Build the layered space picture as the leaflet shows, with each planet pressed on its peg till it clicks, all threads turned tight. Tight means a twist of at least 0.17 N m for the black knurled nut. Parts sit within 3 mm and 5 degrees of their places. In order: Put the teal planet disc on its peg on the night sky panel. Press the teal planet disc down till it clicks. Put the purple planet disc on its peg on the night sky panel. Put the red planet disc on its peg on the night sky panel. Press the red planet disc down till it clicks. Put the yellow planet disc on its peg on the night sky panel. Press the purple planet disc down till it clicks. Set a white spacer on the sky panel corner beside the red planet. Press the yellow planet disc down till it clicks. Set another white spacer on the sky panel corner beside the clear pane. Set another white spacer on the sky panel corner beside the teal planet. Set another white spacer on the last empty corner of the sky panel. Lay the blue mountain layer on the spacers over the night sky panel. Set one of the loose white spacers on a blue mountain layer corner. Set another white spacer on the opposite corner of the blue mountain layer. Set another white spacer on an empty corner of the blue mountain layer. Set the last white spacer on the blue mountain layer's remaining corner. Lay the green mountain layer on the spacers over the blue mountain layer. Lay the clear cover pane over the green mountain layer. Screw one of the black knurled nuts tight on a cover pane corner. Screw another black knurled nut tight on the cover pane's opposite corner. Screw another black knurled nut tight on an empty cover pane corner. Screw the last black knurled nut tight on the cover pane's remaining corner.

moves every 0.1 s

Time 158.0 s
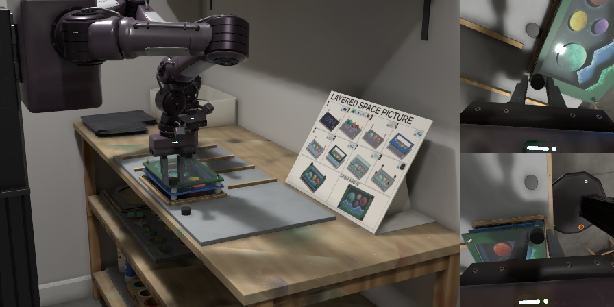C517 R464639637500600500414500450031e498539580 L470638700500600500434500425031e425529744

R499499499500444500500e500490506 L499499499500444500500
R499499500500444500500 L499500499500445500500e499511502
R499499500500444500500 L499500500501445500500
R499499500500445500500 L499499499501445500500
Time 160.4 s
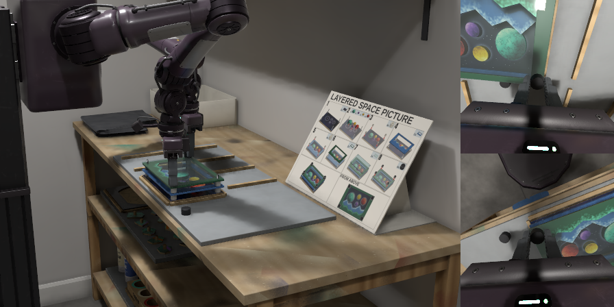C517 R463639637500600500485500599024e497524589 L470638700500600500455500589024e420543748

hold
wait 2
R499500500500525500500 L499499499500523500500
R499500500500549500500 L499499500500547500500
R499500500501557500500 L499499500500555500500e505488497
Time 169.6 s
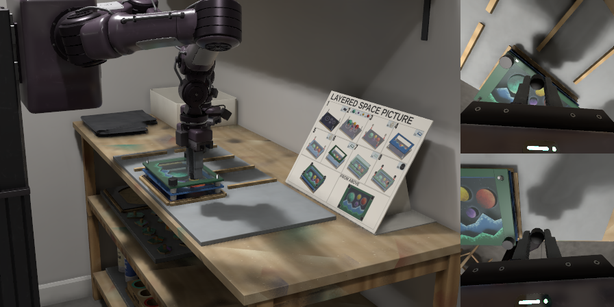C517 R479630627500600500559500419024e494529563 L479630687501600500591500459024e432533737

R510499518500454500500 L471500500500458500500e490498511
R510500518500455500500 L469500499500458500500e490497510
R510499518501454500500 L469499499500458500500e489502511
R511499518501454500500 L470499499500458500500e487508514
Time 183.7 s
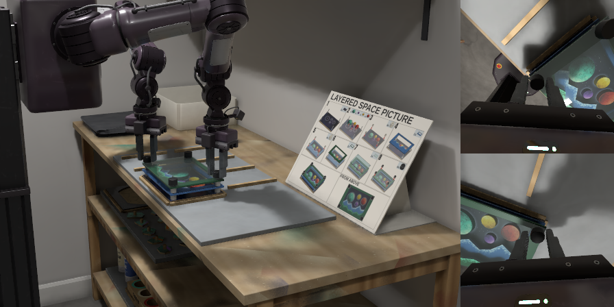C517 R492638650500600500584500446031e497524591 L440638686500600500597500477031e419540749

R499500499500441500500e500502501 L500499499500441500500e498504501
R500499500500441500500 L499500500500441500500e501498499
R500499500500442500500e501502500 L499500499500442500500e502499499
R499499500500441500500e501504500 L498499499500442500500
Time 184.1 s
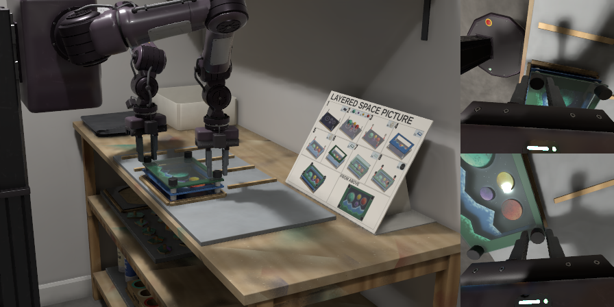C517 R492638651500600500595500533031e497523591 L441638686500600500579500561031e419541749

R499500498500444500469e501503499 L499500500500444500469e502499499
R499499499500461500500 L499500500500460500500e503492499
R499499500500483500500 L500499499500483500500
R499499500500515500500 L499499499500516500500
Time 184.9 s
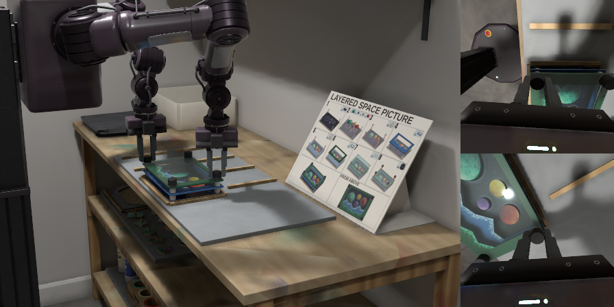C517 R492638650500600500600500492024e498529588 L440638686500600500597500524024e420536748

R499499500500559500500 L499499499500558500500e505489495
R499499500500559500500 L499499500500558500500
R499499500500559500500e501510496 L500499500500559500500
R499499500500558500500 L500499500500559500500
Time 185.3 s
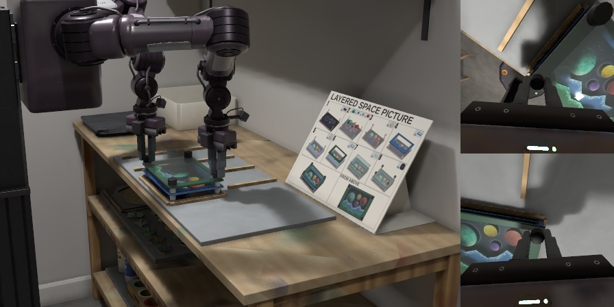C517 R492638650500600500556500417024e499535585 L440638686500600500580500440024e422532747

R499499500500558500500 L500499499500559500500e506486493
R499499500500559500500 L500499499500559500500
R499499500500559500500 L500499499500559500500
R498499500500559500500 L500499499500559500500e503494496
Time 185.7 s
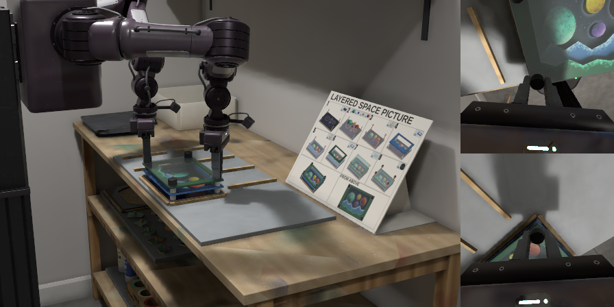C517 R492638650500600500470500405024e499541583 L440638686500600500502500400024e424526744

R498499500500559500500e500503502 L500499499500559500500e501500499
R498499500500558500500e500499503 L500499499500558500500
R498499500500558500500 L500499499500558499500e500501500
R498499500500559500500e500500504 L500499499500559499500
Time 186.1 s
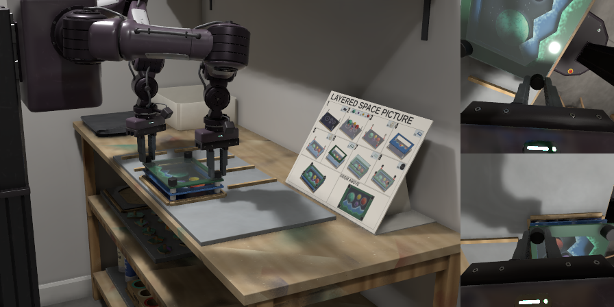C517 R492638650500600500407500464024e498543582 L440638686500600500423500436024e424526744

R498499500500559500500e500497503 L500499498500559500500e500500500
R499499500500559500500e500497503 L500499498500559500500e498505503
R498499500500558500500e500501502 L499499499499558500500
R498499500500559500500 L500499499499559500500e498501502
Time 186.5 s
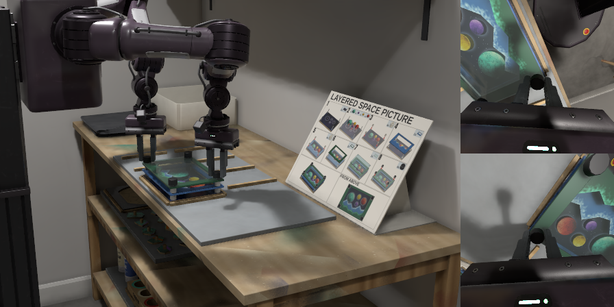C517 R492638650500600500414500551024e499542582 L440638686500600500402500520024e425525743

R498499500500556500510e500508499 L500498499500556500510e499503501
R499499500500539500507 L499498499500539500507
R499499500500521500500 L499499499500521500500
R499499499500510500500 L499499499500509500500
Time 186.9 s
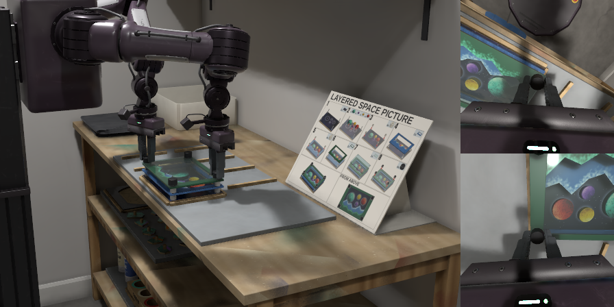C517 R492638651500600500450500586029e498545582 L441638686500600500425500566032e424525743

L499498499500503500500
hold
hold
R499499500 L499500500
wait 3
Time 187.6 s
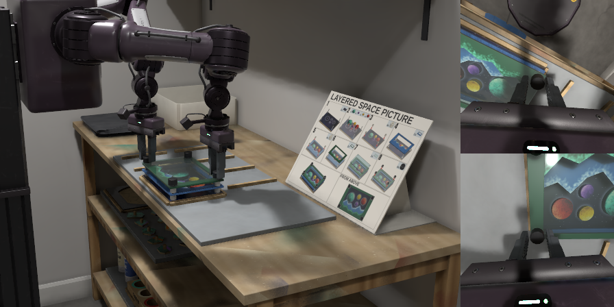C517 R492638650500600500451500587031e498545582 L441638686500600500425500567031e424525743

R499499499500475500500 L499499499500475500500
R499499499500450500500e501489505 L499499499500450500500
R499500500500442500500 L499500500500442500500
R499499500500441500500 L499500500500441500500
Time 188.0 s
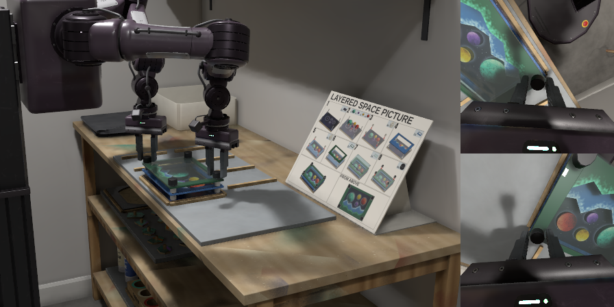C517 R492638650500600500410500544031e499542583 L440638686500600500401500513031e423529745

R499499500500441500500 L499500500500441499500e495510506
R499499500500441500500 L499499500501442499500
R499500499500441500500e500488506 L499499499500442500500
R499500499500442500500 L500500499500441500500
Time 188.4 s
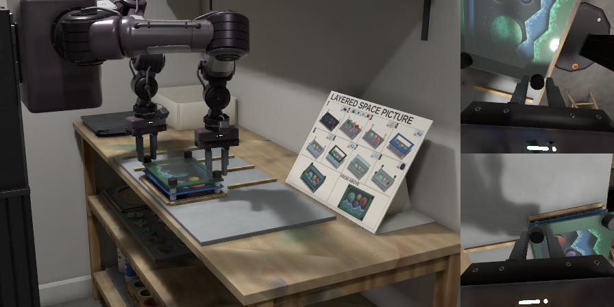C517 R492638650500600499410500457031e499537585 L441638686500600500428500431031e421534748

R499499500501442500500e499486507 L499500500500441500500
R499499499500441500500 L499500499500441500500
R499499499500441500500 L499499499500441500500e497509503
R499499499500442500500 L499499500500442500500
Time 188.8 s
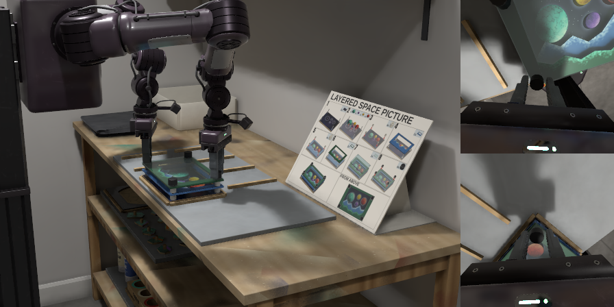C517 R492638650500600500478500403031e498531587 L441638686500600500510500401031e419539749

R500499500500442500500e498486509 L499499500501442500500
R499499500500441500500 L499500499501441500500
R499499500500441500500 L499500499500441500500e501499498
R499500499500441500500e498493506 L499499499500441499500e501494499
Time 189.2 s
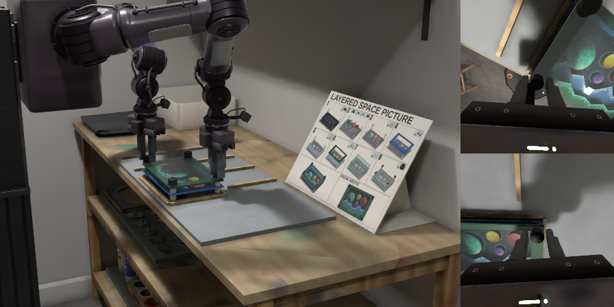C517 R492638651500600499562499422031e497524591 L441638686500600500584500446031e418541750

R499499499501442500500e499498502 L499499499500442499500
R499499499500442500500e500501500 L499500499500442500500e498503501
R500499500500441500500e501502499 L499499500500441500500e501496499
R499500500500441500500e500501502 L500499500500441500500
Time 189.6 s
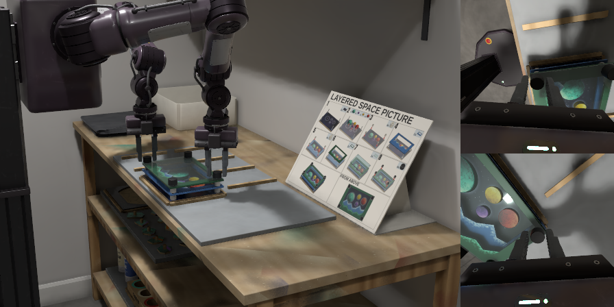C517 R492638650500600500600500500031e497524591 L441638686501600500595499532031e418540750

R499500499500441500500e500502500 L499500499500441500500e499503499
R499499499500445500469 L499500499500444500469e503496498
R499499499500461500500e499497504 L499499499500461500500
R499499500500482500500 L499499500500483500500
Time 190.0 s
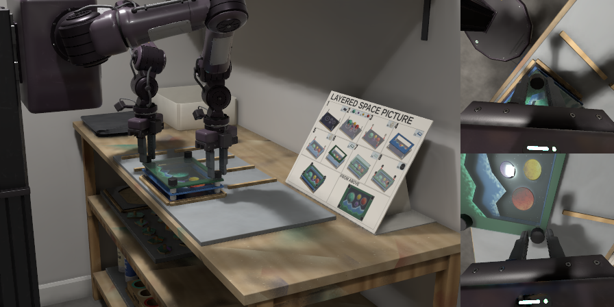C517 R492638650500600500572500570031e497523592 L440638686500600500546500589030e419540749

R499500500500516500500 L499499500500516500500
R499500499500545500500 L500500500500544500500e504492498
R499500499500557500500 L500500500500556500500
R499500499500559500500 L500499500500559500500
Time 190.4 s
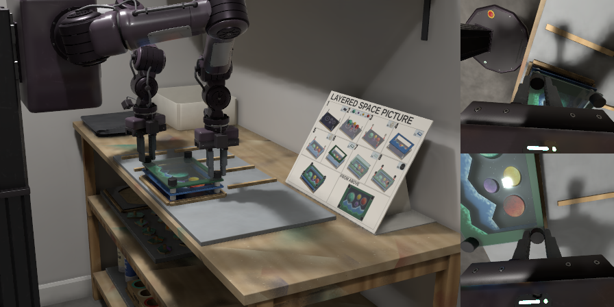C517 R492638650500600500597500525024e498527589 L440638686500600500583500556024e420537749

R499499499500558500500 L500499500500559500500e505489495
R499499499500559500500 L499499499500559500500
R499499499500559500500e501513496 L499499499500559500500
R499499500500559500500 L499499499500559500500
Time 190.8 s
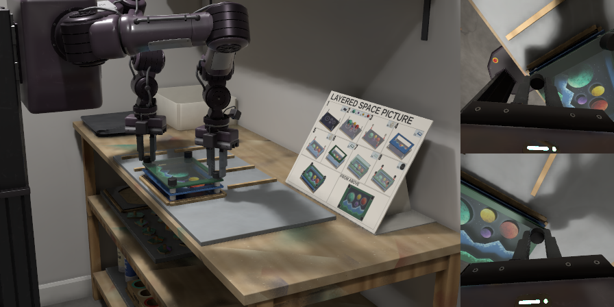C517 R492638650500600500580500440024e498534586 L440638686500600500595500469024e421533747

R499499500500559500500 L500499499500559500500e505487495
R499499500500559500500 L500499499500559500500
R499499500500558500500 L500499499501559500500
R498499500500558500500 L500499499500558500500e505488493
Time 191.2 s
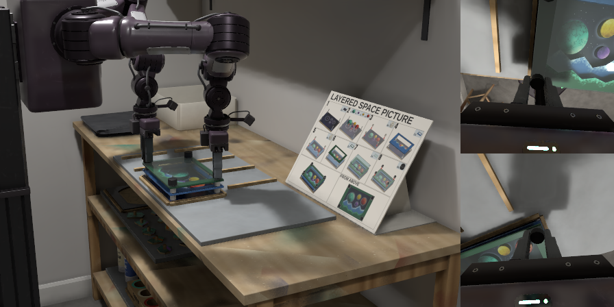C517 R492638650500600500503500400024e499539583 L440638686500600500535500406024e423528745

R498499500500559500500e500509499 L500499499500558500500
R498499500500559500500 L500499499500559500500e501499499
R498499500500558500500e500501502 L500499499500559500500
R498499500500558500500 L500499499500559499500e501500499
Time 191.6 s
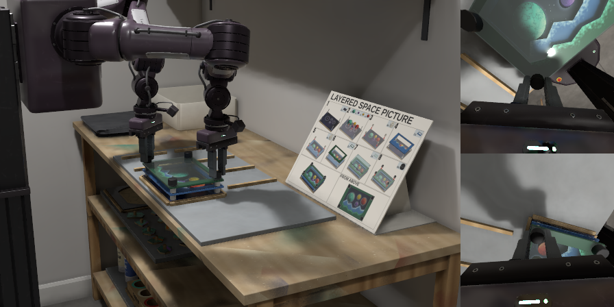C517 R492638650500600500424500435024e499542582 L440638686500600500448500414024e425525743

R498499501500559500500e500500503 L500499499500558500500e499502502
R498499501500559500500e500500503 L500499499500558500500
R498499501500558500500e500499503 L499499499499559500500e498502502
R499499500500558500500e500499503 L499499499499559500500
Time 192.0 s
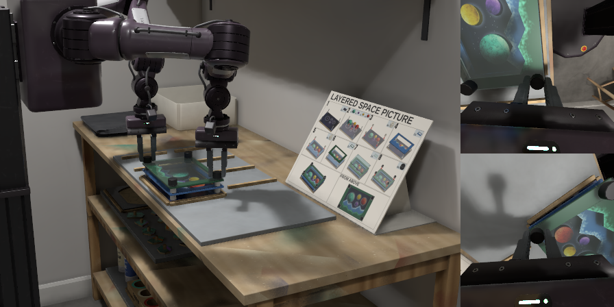C517 R492638650500600500402500520024e499542582 L441638686500600501401500487024e424525743

R499499500500559500500 L499499499499559500500e501495497
R499499500500556499510e500506498 L500499499500555500510
R499499499500540499507 L499499499500539500507
R499499500500521500500 L499499499500522500500
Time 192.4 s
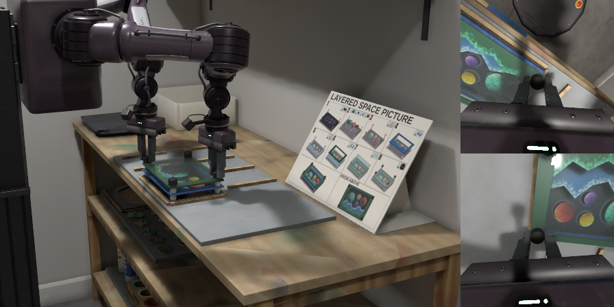C517 R492638650500600500444500583024e498544582 L441638686500600500420500560031e425523742

R499499500500509500500 L499499500500510500500
hold
hold
hold
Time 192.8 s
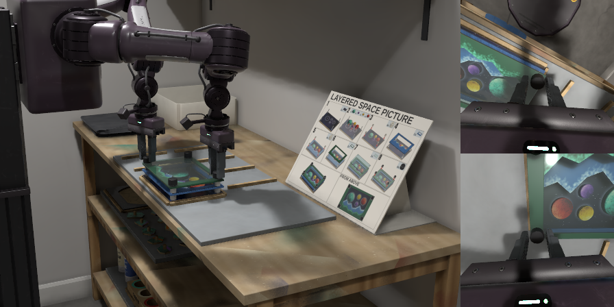C517 R492638651500600500451500587031e498545582 L441638686500600500425500567031e425522742

hold
hold
R499499499500476500500 L499499499500476500500
R499499499500453500500 L499499499500453500500
R499499500500445500500e501488506 L498500500500445500500
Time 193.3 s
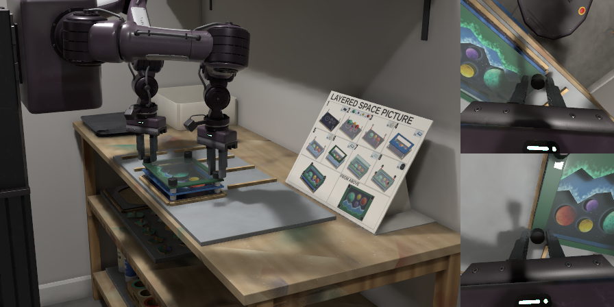C517 R492638650500600500424500564031e498543582 L441638686500600500407500537031e424525743

R499499500500444500500 L499500500500444500500e498510504
R499499500500445500500 L499500500500444500500
R499499500500445500500 L499500499500445500500
R499500499500444500500 L499500499501445500500
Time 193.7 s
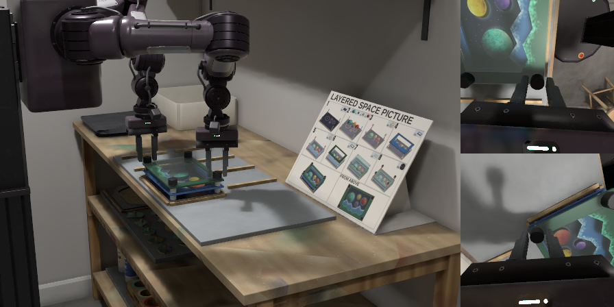C517 R492638650500600500401500485031e499538584 L440638686500600500411500454031e423530746

R499499499500444500500 L499499500501445500500
R499499499500445500500e499488506 L499499500500444499500e497509503
R499499500500445500500 L499499500500444499500
R499499500500444500500 L499499499500445500500
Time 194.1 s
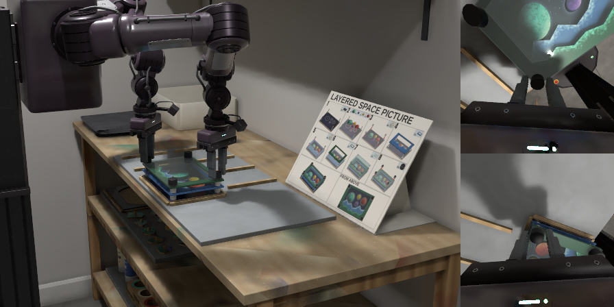C517 R492638650500600499446500416031e498533586 L441638686500600500476500403031e421534748

R499499500501445500500e498486508 L499500499500445500500
R499499499501445500500 L499500499500444500500
R499499499500444500500 L499499500500444500500e498507503
R499500500500444500500 L499500500500445500500
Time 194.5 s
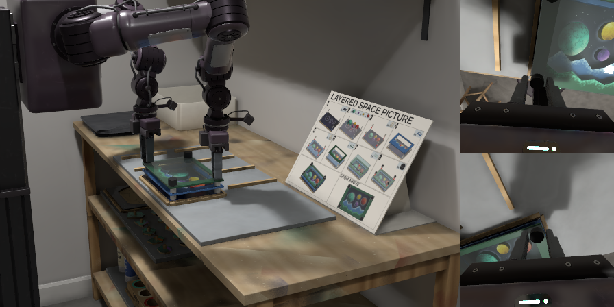C517 R492638650500600500528500404031e498526589 L440638686500600500557500418031e419538749

R499499500500445500500 L500500499500445500500
R499499499500445500500e499496504 L499500499501444500500
R499499499500445500500e500501501 L499499499501444500500e502500499
R499500499500445500500e500501501 L499499499500445500500e501494499
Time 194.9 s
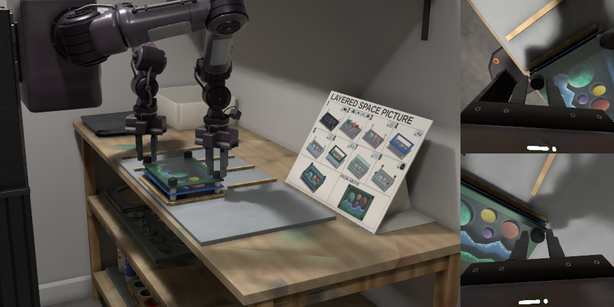C517 R492638650500600500585500448031e497524591 L440638686500600500598500479031e419541749

R499500499500444500500e501502499 L499499499500445500500
R499499500500444500500 L499499500500444500500
R500499500500445500500e500500501 L499500500500444500500e501498500
R499499500500445500500 L499500500500445500500
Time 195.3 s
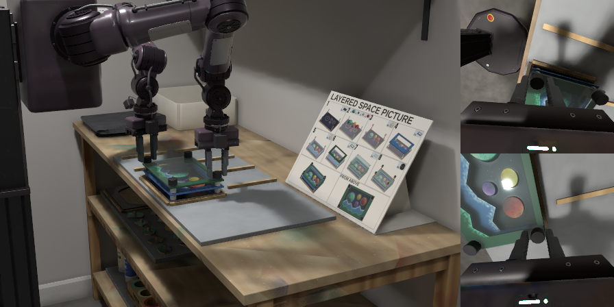C517 R492638651500600500592500540031e497524591 L440638686500600500573500568031e418541750

R499500499500444500500e501503499 L500499499500445500500e500502500
R500499499500444500500 L499499499500445500500
R500500499500448500469 L499499499500448500469
R499499500500462500500 L499500499500462500500
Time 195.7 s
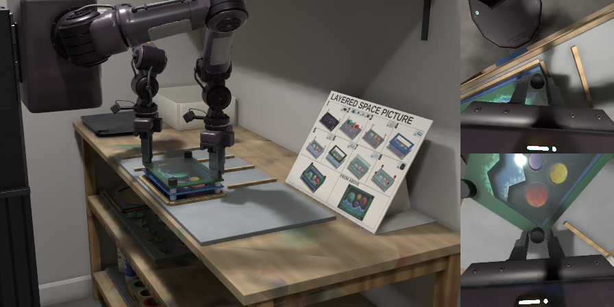C517 R492638650500600500532500595031e496522592 L441638686500600500500500600031e417543750

R498499500500479500500 L499500500501479500500
R499499499500491500500 L499499500500491500500
L499499499
hold
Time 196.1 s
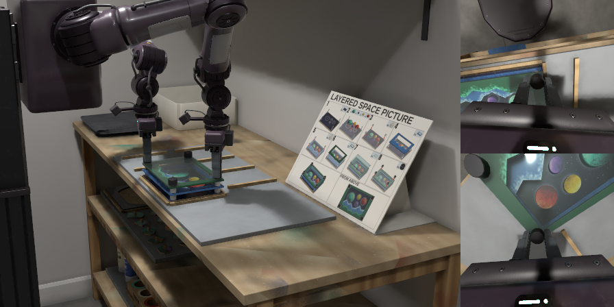C517 R492638650500600500512500599024e496520593 L441638686500600500480500598024e417544750

hold
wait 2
R499499499500524500500 L499500499500523500500e502494500
R499499499500547500500 L499500499500546500500
R499499499500554500500 L499500499500554500500
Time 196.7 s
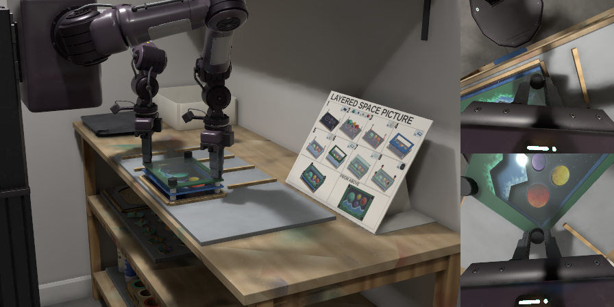C517 R492638650500600500546500589024e497523592 L441638686500600500515500599024e418542750

R499499499500554500500 L499500499500554500500e504491498
R499499499500555500500 L499500500500554500500
R499499499500555500500 L499500500500554500500
R499499500500555500500 L499500500500554500500e504490497
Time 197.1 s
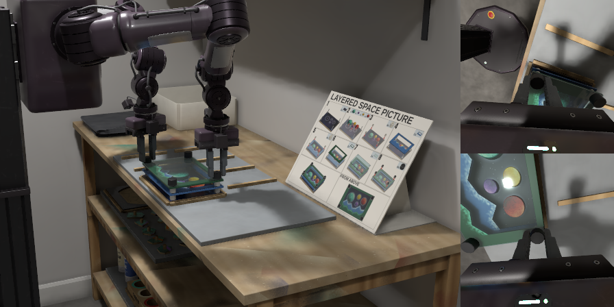C517 R492638650500600500597500525024e498530588 L441638686500600500583500556024e419539749

R499499500500555500500 L499499500500555500500
R499499500500554500500 L499499500500555500500
R499499500500554500500e501510496 L499499500500554500500e503491497
R499499500500555499500 L500499500500554500500
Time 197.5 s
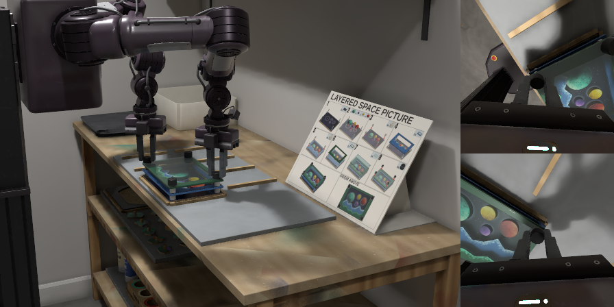C517 R492638650500600500584500445024e499535585 L440638686500600500597500476024e421534748

R499499500500555499500 L500499500500554500500
R499499500500555500500 L500499499500555500500e505490494
R499499500500555500500 L500499499500555500500
R498499500500555500500e500509499 L500499499500554500500e505488494
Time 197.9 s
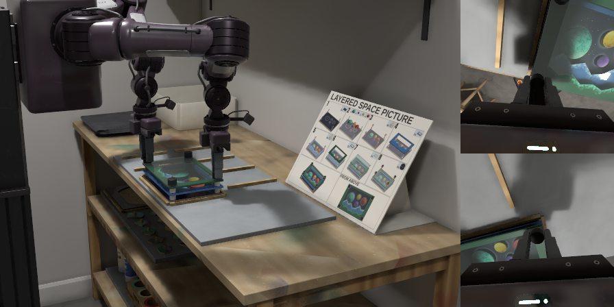C517 R492638650500600500515500401024e499541583 L440638686500600500548500412024e422530746

R498499500500555500500e500504502 L500499499500554500500
R498499501500555500500e500500503 L500499499500555500500
R498499501500554500500 L500499499500555500500
R498499501500554500500e500500502 L500499499500555500500e501501499
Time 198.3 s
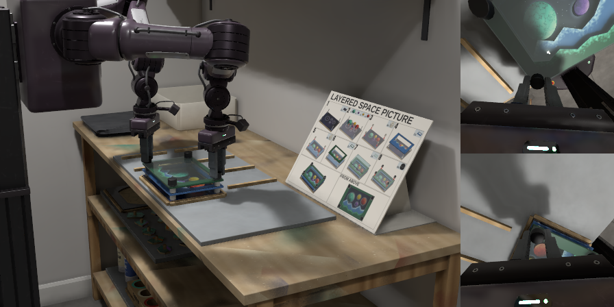C517 R492638650500600500436500423024e498543582 L440638686500600500467500406024e424525743

R498499500500555500500e500497503 L500499499500554500500
R498499501500555500500 L500499499500554499500e500502500
R499499501500555500500e500499502 L500499498500555500500e498504503
R499499500500555500500e500498502 L500499498499555500500
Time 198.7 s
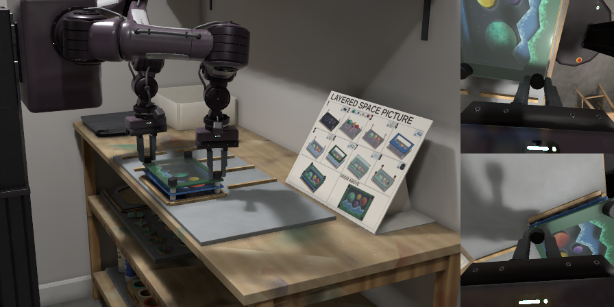C517 R492638650500600499400500496024e499542583 L440638686500600501408500461024e424526744

R499499500501555500500e500501500 L500499498499554500500e499499501
R498499500501555500500e500498501 L500499499500554500500e498503502
R499499500500551500500 L499499499500551500500
R499499500500532500500 L500499499500532500500
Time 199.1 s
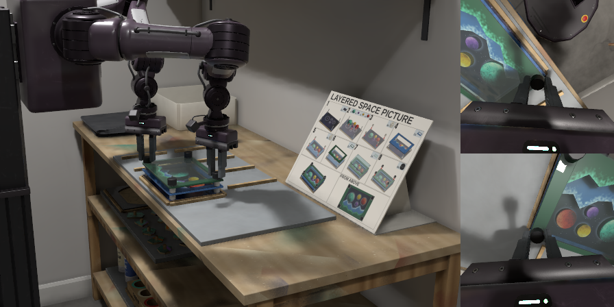C517 R492638651500600500428500569025e499543582 L440638686500600501408500540024e425525743

R500499499500512500500 L500499499
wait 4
R500498499
hold
hold
R500498499500501500510 L500499499500500499510
R500498499500501500509
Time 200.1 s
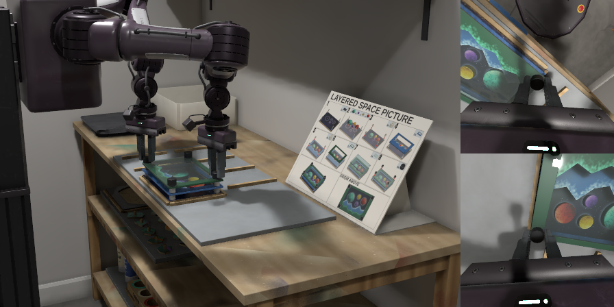C517 R492638651500600500435500576024e498543582 L440638686500600501412500548023e425525743

hold
hold
hold
hold
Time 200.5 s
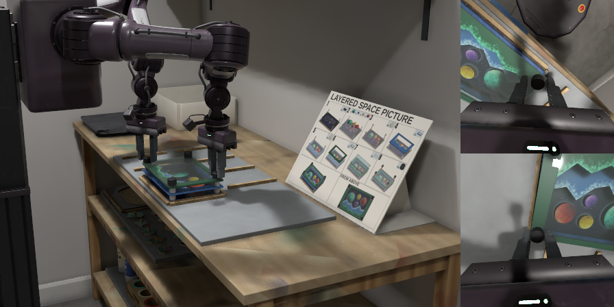C517 R492638650500600500436500576024e498543582 L441638686500600500412500548033e425525743

hold
hold
hold
hold
R499496499500500500537 L499496500500500500536
